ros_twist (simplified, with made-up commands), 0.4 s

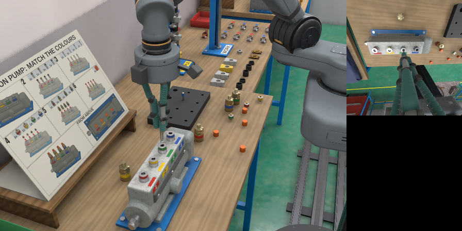R 483 247 976, 0 0 -100, 66 -75 0, 8. Base. Camera 182 950 1512, 30 -78 -56, -94 -34 -3

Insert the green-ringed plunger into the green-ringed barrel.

twist: {linear: {x: 0.002, y: -0.001, z: -0.042}, angular: {x: 0.00, y: 0.00, z: 0.00}}
gripper: {position: 0.007}
cmd_vel: {linear: {x: 0.000, y: 0.000}, angular: {z: 0.000}}
